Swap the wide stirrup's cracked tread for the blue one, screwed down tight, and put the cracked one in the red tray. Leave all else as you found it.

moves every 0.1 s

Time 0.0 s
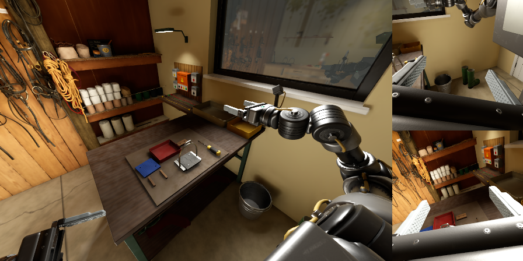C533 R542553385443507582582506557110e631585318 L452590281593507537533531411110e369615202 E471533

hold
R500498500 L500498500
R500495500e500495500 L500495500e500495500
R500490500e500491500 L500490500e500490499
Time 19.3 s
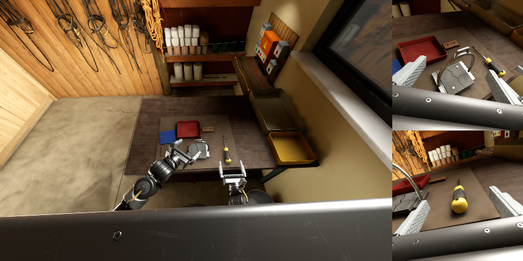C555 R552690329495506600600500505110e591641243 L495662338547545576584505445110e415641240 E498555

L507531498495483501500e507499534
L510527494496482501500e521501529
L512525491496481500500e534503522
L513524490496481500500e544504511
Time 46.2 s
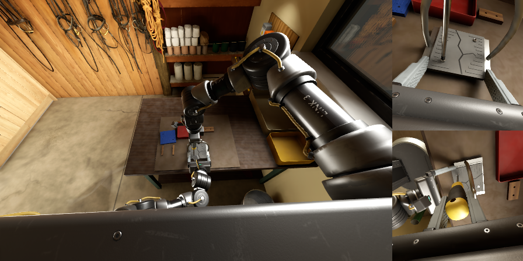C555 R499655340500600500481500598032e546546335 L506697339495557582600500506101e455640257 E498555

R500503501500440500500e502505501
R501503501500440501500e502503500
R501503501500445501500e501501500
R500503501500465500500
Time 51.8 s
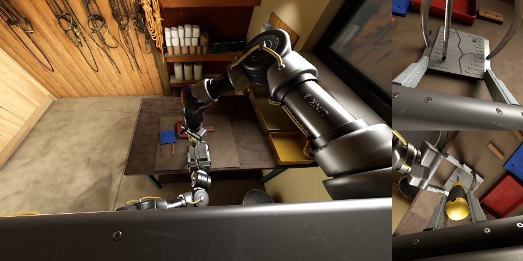C555 R500654341501600499416501554032e545544335 L506697339495557582600500506101e455640258 E498555

R500506501501486501500
hold
hold
R500502501
R500499500501503501500
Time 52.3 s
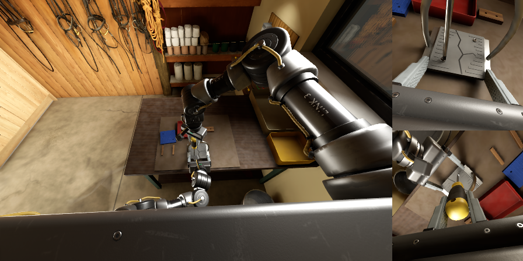C555 R500654341500600499413501550032e545543335 L506697339495557582600500506101e455640257 E498555

R500497500501522500500
R500495499500543500500
R500496499500554500500
R500499498500556500500
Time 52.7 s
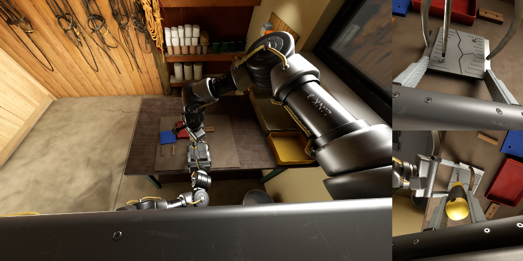C555 R500653340500600500450500587032e549546336 L506697339495557582600500506101e455640257 E498555

R500500499500556500500
R499500499500555500500
R499500499500555500500
R499500499500556500500
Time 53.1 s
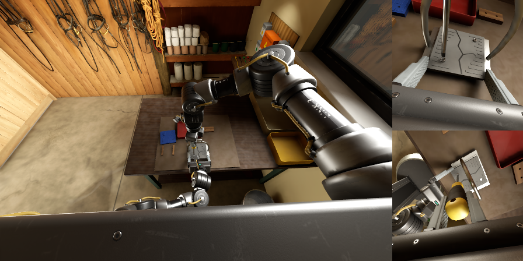C555 R499653340500600500531500595032e552553336 L506697339495557582600500506101e455640257 E498555

R499500499500555500500
R499500499500556500500
R499500500500556500500e503511499
R499500501500555500500e498502500
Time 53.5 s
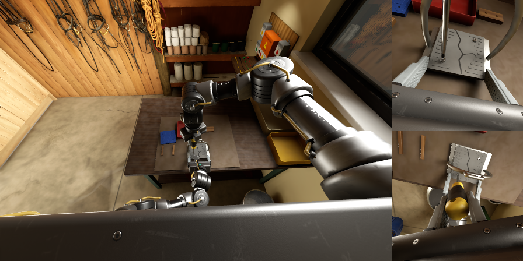C555 R499653340500600500591500541032e554560336 L506697339495557582600500506101e455640257 E498555

R498500501500556500500e497500500
R499500500500556500500e498499500
R499499501500556500500
R500500501500555500500e497499500
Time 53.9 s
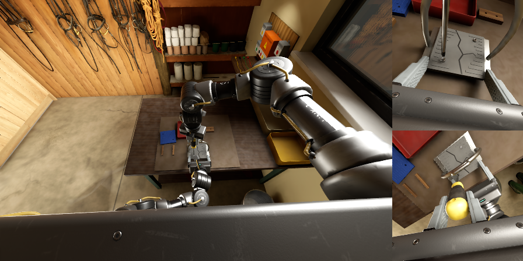C555 R498653340500600500592500460032e554560336 L506697339495557582600500506101e455640257 E498555

R500501501500556500500
R500499501500551500500e499498500
R500500501500532500500e499494500
R500500501500512500500
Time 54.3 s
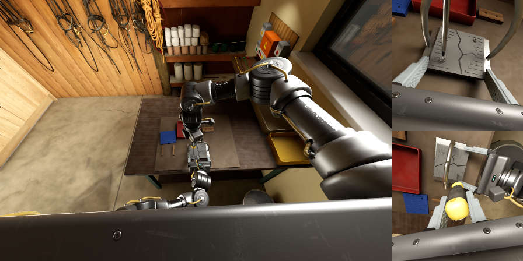C555 R498654341500600500545500411032e553559336 L506697339495557582600500506101e455640257 E498555

hold
hold
R501505499500522500500
R501509499500544500500e501513499
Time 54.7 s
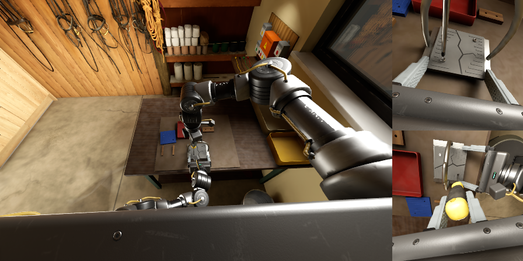C555 R498654341500600500531500405032e553561336 L506697339495557582600500506101e455640257 E498555

R501508499500553500500e501508499
R501504501500554500500e500503500
R501504501500553500500e500502500
R501504501500553500500e502506499
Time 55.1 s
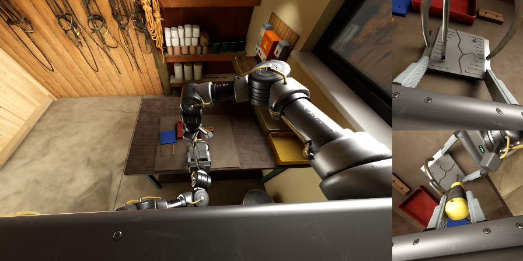C555 R499655341500600500454500411032e553561336 L506697339495557582600500506101e455640258 E498555

R502504500500553500500e503504499
R502505500500550501500e503504500
R501507500500531500500
R500509500
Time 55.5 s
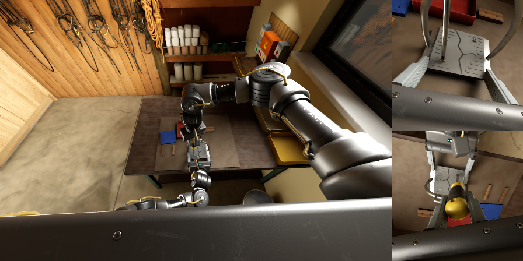C555 R499655341500600500409500458032e553563336 L505697339495557582600500506101e454640258 E498555

R501511500500502500500
R501512499500496501500
R501512500499475501500
R500512500499452500500
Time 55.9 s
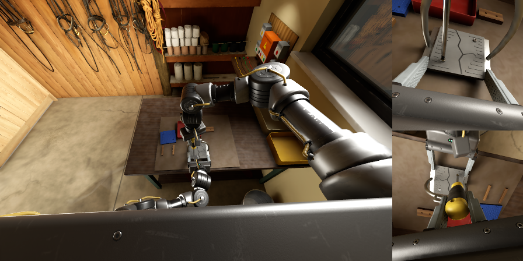C555 R499655341500600500415500447032e553562336 L505697340495557582600500506101e454640258 E498555

R500512499500442500500
R500512499500439500500
R500512499500439500500
R500512499500439500500e493491499
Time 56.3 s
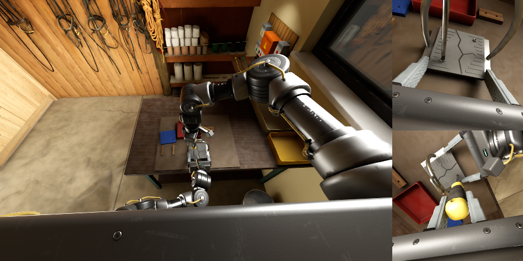C555 R498655341501600500486500401032e551557336 L506697340495557582600500506101e455640258 E498555

R501512499500439500500e492490499
R501512499500440500500e491492499
R501512499500439500500e490493499
R501512500500439500500e489492499
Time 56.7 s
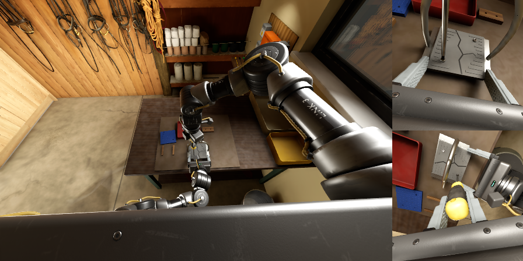C555 R498655341501600500568500426032e547550336 L506697340495557582600500506101e455640258 E498555

R502512500500439500500e494499500
R502512500500439501500e501506500
R502512500500440501500e502508501
R502512500500440501500e501507501
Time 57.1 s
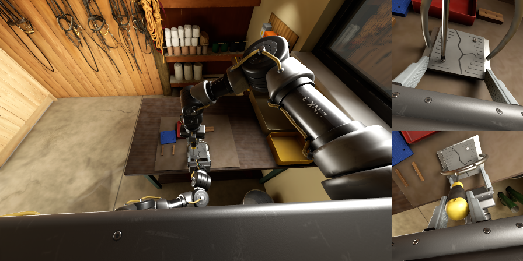C555 R499655340501600500600499506032e546547336 L506697340495557582600500506101e455640258 E498555

R501512500500439501500e500507500
R501512501500438501500e502510502
R501512501500439501500e501508500
R501512501500440501500e501507501
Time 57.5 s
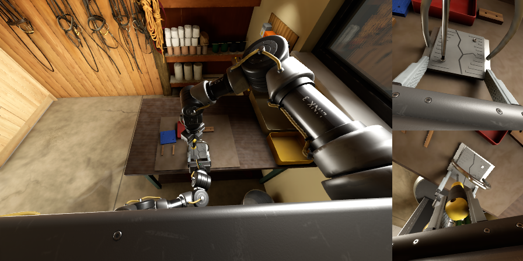C555 R499655340501600500558499581032e546547336 L506697340495557582600500506101e455640258 E498555

R501512501500440501500e502509501
R501512501500439501500e503510501
R501512501499439501500e502509501
R500512501499440501500e501510501
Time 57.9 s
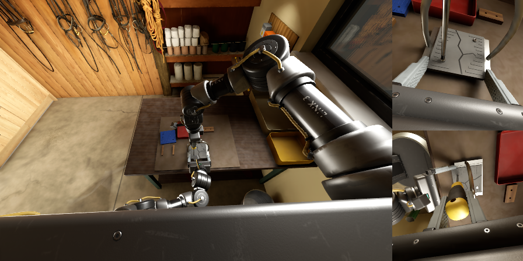C555 R499655341501600500474500597032e546547336 L506697340495557582600500506101e455640258 E498555

R500512500499439501500e501510501
R500512500499443501500e501509500
R500512500499464501500
R500512499499486501500
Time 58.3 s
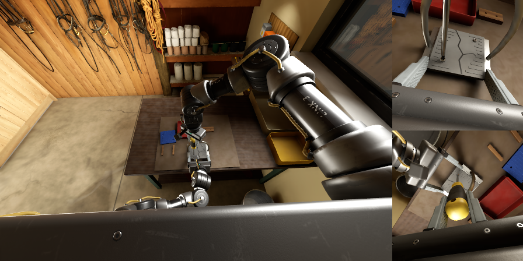C555 R499655341501600500416501554032e546547336 L506697340495557582600500506101e455640258 E498555

hold
hold
R501511499
R501509500
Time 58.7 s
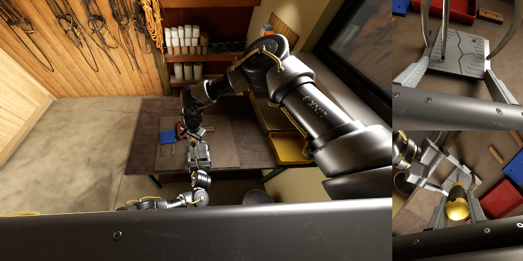C555 R499655341501600500415500552032e546547336 L506697340495557582600500506101e455640258 E498555

R502506500
R502503500
R501499500
R501496500
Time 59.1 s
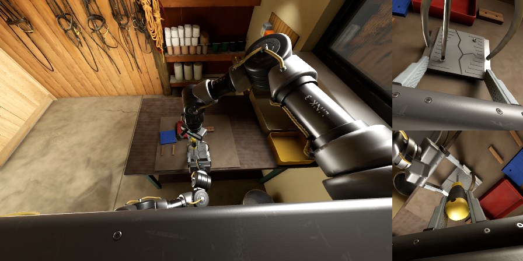C555 R500655341500600500415500552032e547546335 L506697339495557582600500506101e455640257 E498555

R500493500
R500493500
hold
hold
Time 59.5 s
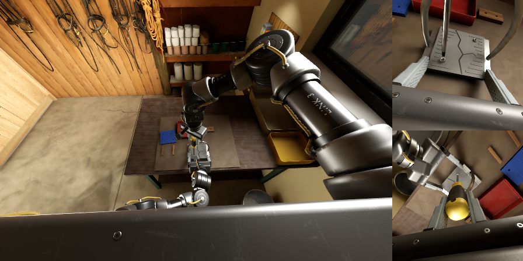C555 R500652341500600499414500552032e548545335 L506697339495557582600500506101e455640257 E498555

hold
hold
R501498500500501500500
R502494500500504500500
R504488499500512498500
